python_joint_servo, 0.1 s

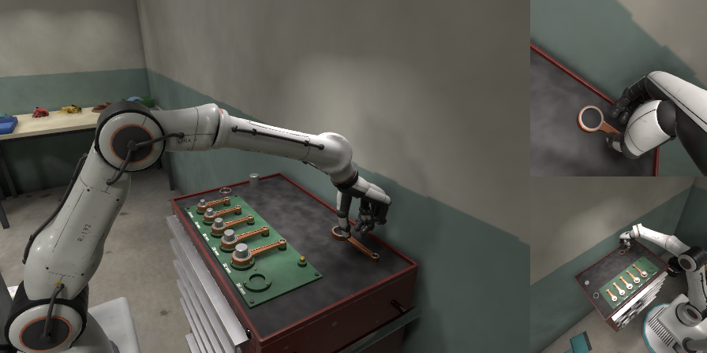R joints 5 26 83 -5 42 -20, 776 -27 48, -2 0 -100, 100 2 -2, 28, tips 21 42 177, 33 91 178, 9 91 178, -14 57 94, -30 55 85. Torso joints 475. Base. Camera 192 -581 562, 44 80 -41, 87 -49 -1
arm.servo_j([0.086, 0.446, 1.451, -0.088, 0.727, -0.352])
arm.gripper.move(0.028)
arm.move_thumb(0.021, 0.042, 0.177)
arm.move_index(0.033, 0.091, 0.178)
arm.move_middle(0.009, 0.091, 0.178)
arm.move_ring(-0.014, 0.057, 0.094)
arm.move_little(-0.030, 0.055, 0.085)
torso.move(0.475)
base.move(0.000, 0.000, 0.000)

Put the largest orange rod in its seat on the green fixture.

arm.servo_j([0.086, 0.452, 1.459, -0.082, 0.711, -0.350])
arm.move_index(0.034, 0.091, 0.178)
